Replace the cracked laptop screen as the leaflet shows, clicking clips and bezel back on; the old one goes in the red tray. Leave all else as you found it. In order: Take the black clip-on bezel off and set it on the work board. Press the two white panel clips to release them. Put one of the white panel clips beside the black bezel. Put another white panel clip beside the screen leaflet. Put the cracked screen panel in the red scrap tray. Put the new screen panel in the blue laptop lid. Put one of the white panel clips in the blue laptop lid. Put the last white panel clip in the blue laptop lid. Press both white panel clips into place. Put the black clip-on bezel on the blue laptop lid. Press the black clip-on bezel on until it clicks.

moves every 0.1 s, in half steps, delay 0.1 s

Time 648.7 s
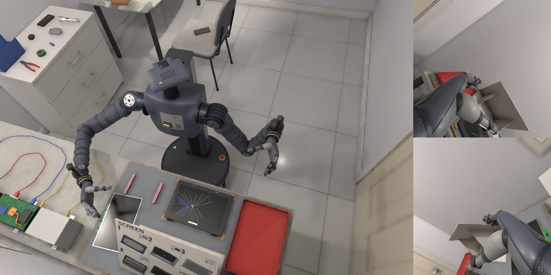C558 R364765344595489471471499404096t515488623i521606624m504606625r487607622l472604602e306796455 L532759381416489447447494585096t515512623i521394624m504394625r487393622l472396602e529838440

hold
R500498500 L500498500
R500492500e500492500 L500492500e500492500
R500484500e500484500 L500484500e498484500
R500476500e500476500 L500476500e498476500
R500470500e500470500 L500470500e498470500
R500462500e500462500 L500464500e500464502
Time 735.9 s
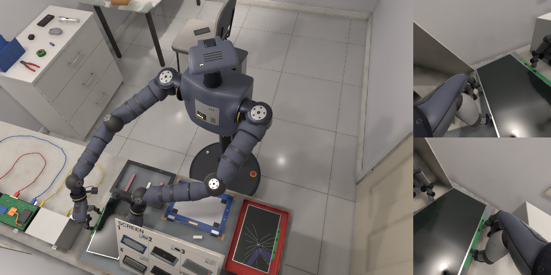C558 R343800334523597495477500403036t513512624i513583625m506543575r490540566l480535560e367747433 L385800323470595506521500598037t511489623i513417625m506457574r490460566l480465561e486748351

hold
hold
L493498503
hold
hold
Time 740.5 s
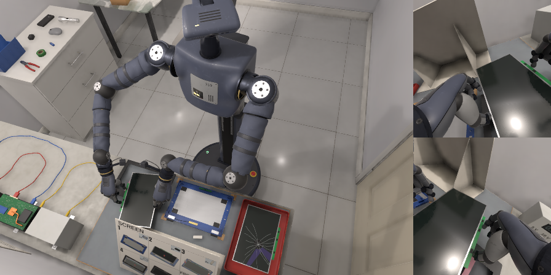C558 R372798362523597497487500401036t512512624i513583625m506543575r490540566l480535560e362721461 L415798356470595503512500599037t511488623i513417625m506457574r490460566l480465561e505731351

hold
hold
hold
R517498496498498498500 L502496502500500502500
R550498491498488498500 L537498509500492502500
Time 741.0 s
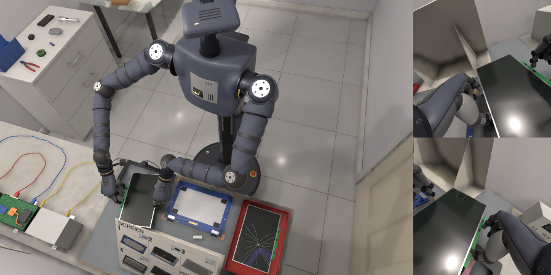C558 R372798362523597497488500401036t512512624i513583625m506543575r490540566l480535560e362720461 L415798356470595503511500599037t511488623i513417625m506457574r490460566l480465561e505731351

R587500484500480498500 L574500519500482502500
R608502481500476500500 L592502521502478502500e555518494
R612502482500476500500 L594502522502476502500e555516494
R609502483500476498500 L592502521500476502500e557518500
R609504483500474498500 L590502521500476502500e558518502
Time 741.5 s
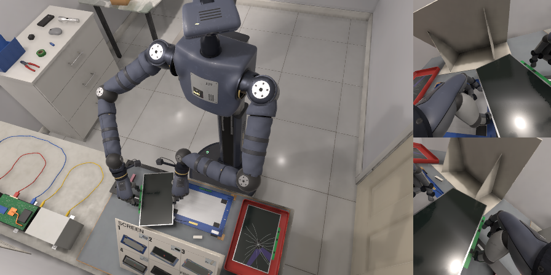C558 R396799358523597502508500400036t512512624i513583625m506543575r490540566l480535560e366724454 L440799361470595497491500600037t512488623i513417625m506457574r490460566l480465561e520736350

R611504486500474498500 L590504521500478502500e558516504
R613502486500476498500 L590504521500478502500e558516506
R613502484500476498500 L588502519500476502500e555514510
R613502484500474498500 L588502519500476502500e557512512
R613502486500474498500 L586504519499476504500
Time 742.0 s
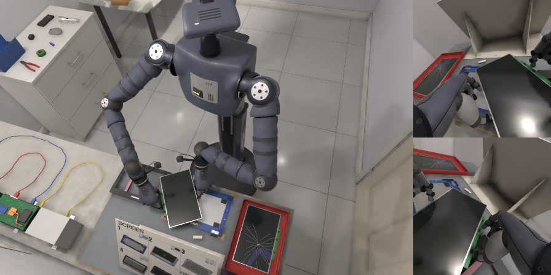C558 R424801353521597507530501405036t512512624i513583625m506543575r490540566l480535560e373729441 L465801366471595491470499595036t512488624i513417625m506457574r490460566l480465561e537740352

R609504487500478500500 L580506518499478504500e571524528
R590516493500482500500 L565514513500482502500e565528538
R567524496500486498500 L543524508500488502500e549524537
R538524499 L518524503498494502500e528518528
R516520502 L500518498e511514520
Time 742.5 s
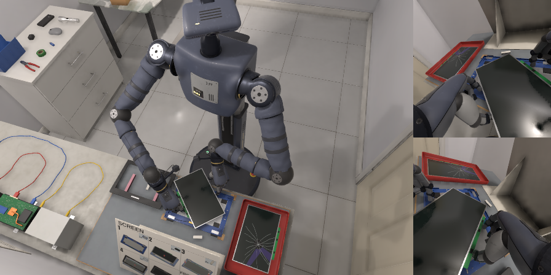C558 R442805351519598511543501410036t512512624i513582625m506543575r490540566l480535560e382733432 L482806370471595487456499590036t512488624i513416625m506457574r490460566l480465561e552746361

R508512503 L492508497
L494500497500500502500
hold
hold
R500498500 L502496502
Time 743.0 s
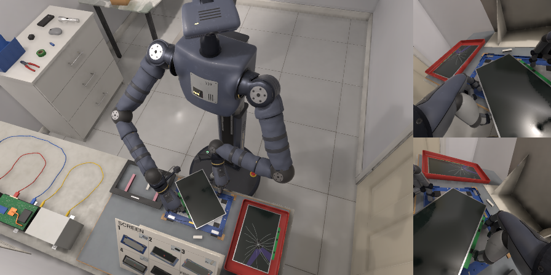C558 R442807351519598510543501410036t512512624i513583625m506543575r490540566l480535560e383734432 L482807370472595487456499590036t512488624i513416625m506457574r490460566l480465561e552747362

R492494497 L509492505e517504510
R488478498500502498500 L512480502500502502500e527502512
R487466504500510500500 L513468496500508500500e528488500
R486476512500520502500 L516476486500522498500e535470483
R485492522500530500500 L520492477500532498500e544454472
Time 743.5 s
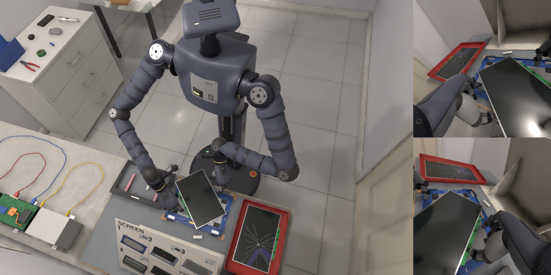C558 R440802352520597509536501407036t517511624i515582625m506543575r490540566l480535560e379732434 L485802369470595489464499593036t517488624i515417625m506457574r490460566l480465561e559744362

R484500528500536500500 L520500471500536498500
R486500530498538502500 L519500468500536498500
R487500533498538502500 L517500466500538498500
R489500535500538502500 L513498466498538498500
R491502535500538502500 L511500463499536496500
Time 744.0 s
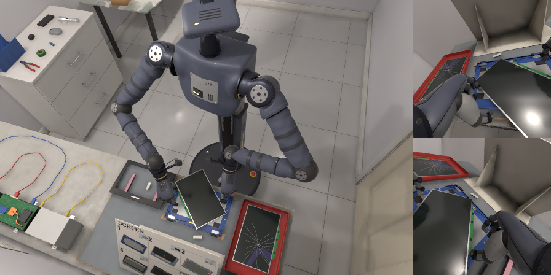C558 R436802360521598501502500400036t517511624i515582625m506543575r490540566l480535560e379740449 L489802361471596500498500600036t517488624i515417625m506457574r490460566l480465561e572729356

R495502536500536502500 L510500461500536498500e531444484
R497500536500536502500 L506500460500538498500
R501500536500538500500e519526535 L504500460498538498500
R504500539500538500500 L500500460498536498500
R506500539500536502500 L498500459498536498500
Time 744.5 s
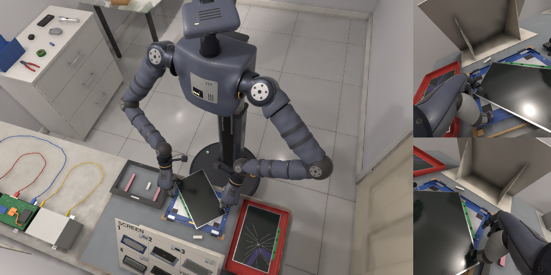C558 R435802370520598493466500406036t517511624i515582625m506543575r490540566l480535560e384748461 L491803350475597508533500594036t517488624i515417625m506457574r490460566l480465561e579716352

R513502538502536502500 L494500459498538498500
R515502538502536502500 L492500458498536498500
R517500539502536502500 L488500460500536498500
R521500539500536502500 L484500459498538498500
R523502538500538502500e547528511 L479498461498538500500
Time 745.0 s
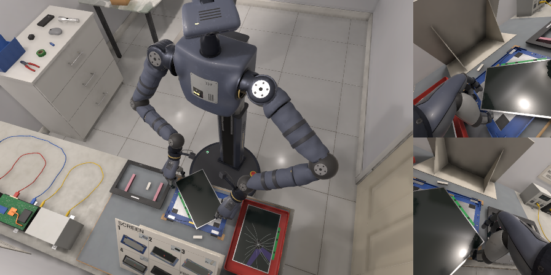C558 R439802380515598487436499423036t517511624i515582625m506543575r490540566l480535560e395757468 L488803339482597515564500577036t517488624i515417625m506457574r490460566l480465561e578709349

R527502536502538502500 L477500462498536500500
R529502535502536502500 L473500464498536498500
R532502533502536502500 L471500465498536498500
R532504529502534500500 L470502467496534499500
R531508525502530500500 L473506474496530499500
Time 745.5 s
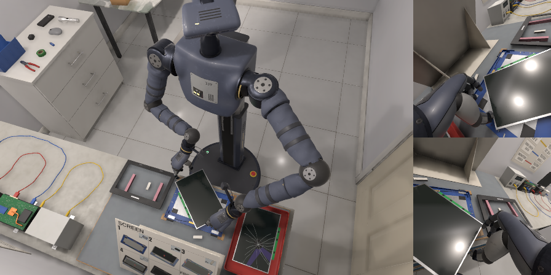C558 R446802390508598483413499450036t517511624i515582625m506543575r490540566l480535560e410764470 L481803329488598518586501550036t517488624i515417625m506457574r490460566l480465561e564701339

R520506515502518502500 L484504484498518500500
hold
R502500500500500500500
hold
L500500502
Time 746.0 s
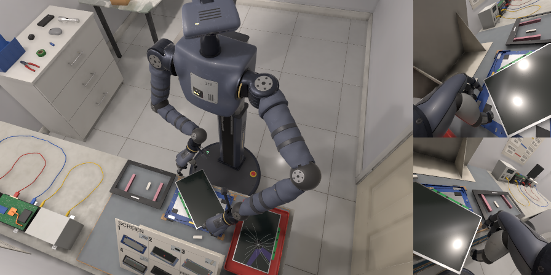C558 R449803391506598483410498457036t517511624i515582625m506543575r490540566l480535560e415766470 L479804327490598518590502543036t517488624i515417625m506457574r490460566l480465561e559699337

hold
hold
R496512499 L499514504
R494524499500498500500e490496501 L499526506500498498500
R496526497 L499526506
R498522498 L497520504500500500500
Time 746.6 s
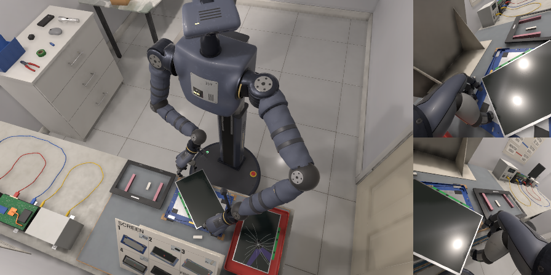C558 R448807391506598483410498456036t517511624i515582625m506543575r490540566l480535560e414765470 L479808328490598518590501544036t517488624i515417625m506457574r490460566l480465561e558703337

R502512498 L499512504
R503504496 L499504504
R505500491 L497504510
R506500487 L494504513
R504500488 L494504513
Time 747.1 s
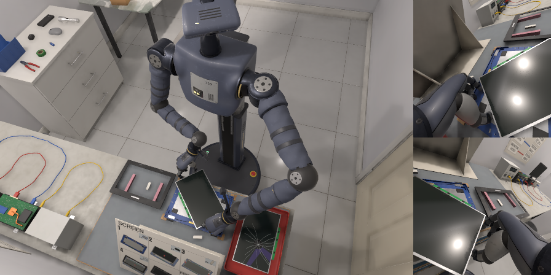C558 R449809390506598484410499456036t514512624i514582625m506543575r490540566l480535560e415765469 L478809329491598517590501544036t514488623i514417625m506457574r490460566l480465561e558704338

R503498492498500498500 L496504512504500503500
R503494494491500495500 L499500508511500506500t505499500
R501492496483500491500 L499496506517500509500
R501488496485500494500 L497490508513502508500
R503482496490500497500 L495486509509502505500
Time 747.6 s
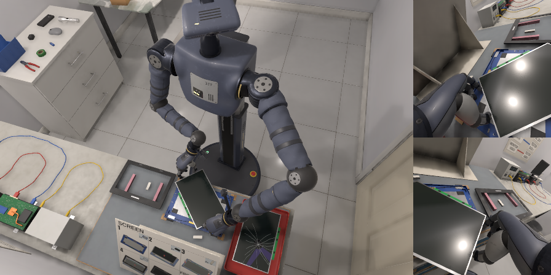C558 R449807389510597476410499457036t512512624i513582625m506543575r490540566l480535560e413765473 L478808329487596525590501544036t513488623i513417625m506457574r490460566l480465561e557702337

R505476497 L497478510
R503472494 L497472508
R503478494 L497480508
L495492509
hold
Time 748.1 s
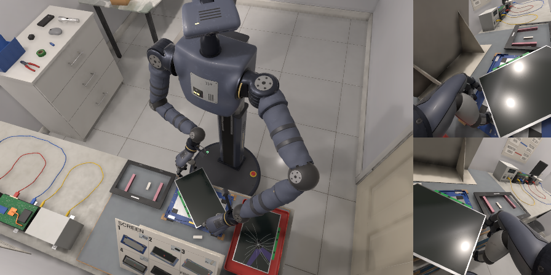C558 R449803389511596475410499456036t512512624i513582625m506543575r490540566l480535560e413765473 L479804329486595526590501544036t513488623i513417625m506457574r490460566l480465561e557698336

hold
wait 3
R487498480498484498500e467490489 L508498511502486500500
R473498464498470498500e442480484 L522498513502472500500
R468498457498466498500e438476483 L528498516502468500500
R470496455498466498500 L526498518500466500500e569540542
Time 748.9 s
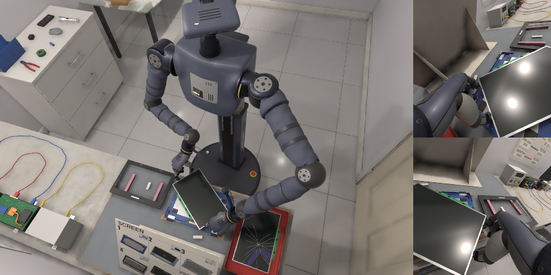C558 R444803384515596478419500442036t512512624i513583625m506543575r490540566l480535560e404761471 L483804330483596524581500558036t512488623i513417625m506457574r490460566l480465561e568703341

R472496454496466497500 L523496520500466500500e557536541
R474498454496464497500 L521496521502468502500
R477498452498464498500 L519496523502468502500
R479496450499466496500 L517496523500466500500
R481496449499466496500 L515496522500466500500
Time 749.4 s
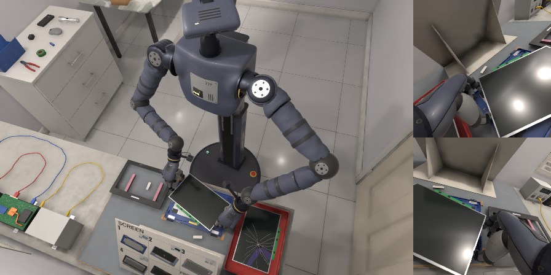C558 R436804373523596484441500419036t512512624i513583625m506543575r490540566l480535560e390754465 L490804333477596517558500581036t512488623i513417625m506457574r490460566l480465561e581711351

R483496447498464498500 L513498524500468502500
R487498448498466498500 L509498523502468502500
R491502452498470498500e474470458 L505500523502470500500
R497514467498480498500 L499514518500482500500
R500522484498490498500 L494524511500492502500
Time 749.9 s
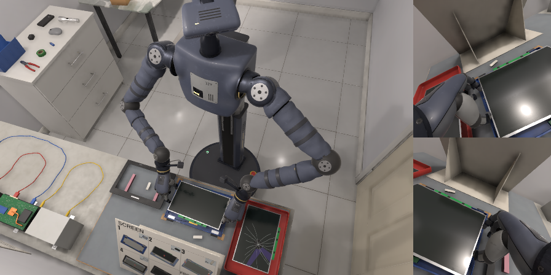C558 R431806361527596490464501407036t512512624i513583625m506543575r490540566l480535560e383747456 L494805338474596510535499594036t513488623i513417625m506457574r490460566l480465561e583715355

R507516495498494498500 L495518507
hold
hold
hold
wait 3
R508500499
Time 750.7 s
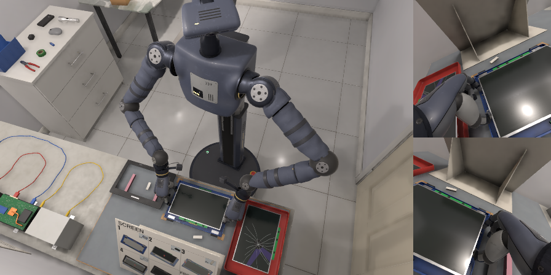C558 R431808360528596491467500406036t512512624i513583625m506543575r490540566l480535560e383747456 L495808338474596510533499594036t513488623i513417625m506457574r490460566l480465561e583717356

R510502499500500498500 L493500503
R510504499 L493502503
R508504499 L492502503
R508502499 L492502503
R508502499 L491502505
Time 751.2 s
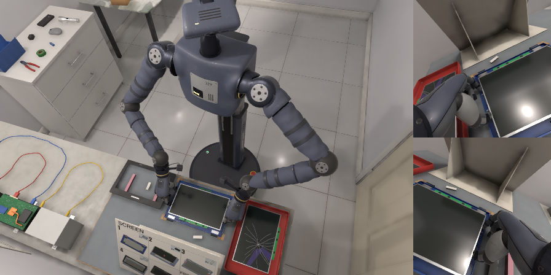C558 R431809360528596491466501406036t512512624i513582625m506543575r490540566l480535560e384747455 L495809338474596510534499594036t513488623i513417625m506457574r490460566l480465561e582718356

hold
hold
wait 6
Le505512511
Le511522522
Le512528528
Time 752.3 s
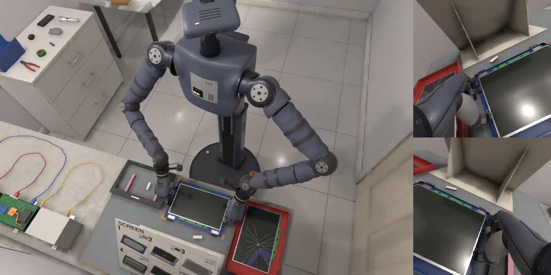C558 R431809360528596491466501406036t512511624i513582625m506543575r490540566l480535560e384747455 L495809338474596510533500594036t513488623i513417625m506457574r490460566l480465561e584720358

Le512526528
Le510528530
Le510530532
Le507530533
Le505530533
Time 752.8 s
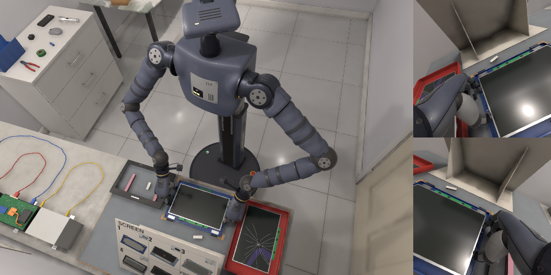C558 R431809360528596491466501406036t512511624i513582625m506543575r490540566l480535560e384747455 L495809338474596510534500594036t513488623i513417625m506457574r490460566l480465561e587727367

Le505532535
Le502534539
Le502534541
Le500536544
R508504499500500500500 L491500505500500498500e494538544
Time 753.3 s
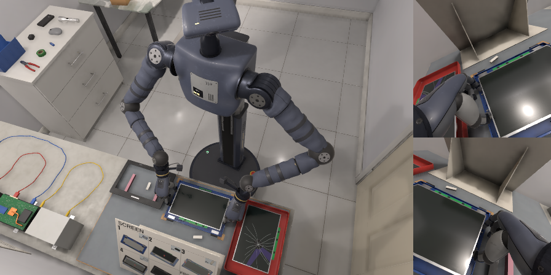C558 R431809360528596491466501406036t512511624i513582625m506543575r490540566l480535560e384747455 L495809338474596510534500594036t513488623i513417625m506457574r490460566l480465561e589735377

R512504498504500513500 L489500505496500487500e482536526
R514504498508498525500 L487500506491500477500
R514506498512498532500 L485502506490500470500
R514506498512500532500 L485502504490502468500
R508506499508500525500 L491502505494502475500
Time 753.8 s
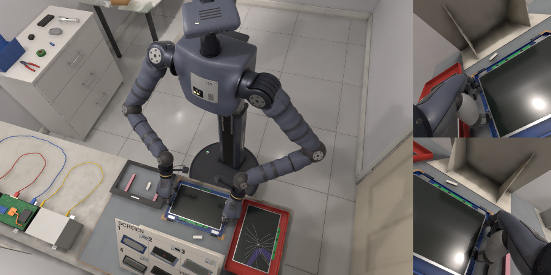C558 R432809360508600497466501406036t512511624i513582625m506543575r490540566l480535560e389749448 L494809338493600503533500594036t512488623i514417625m506457574r490460566l480465561e582743379

R502504500508500517500 L495502503496500483500
R495504503505500511500 L504500501497500492500
R491498505 L508496497
R491480507t502500500 L507476497
R491460505t501500500e480484497 L501456496502502500500
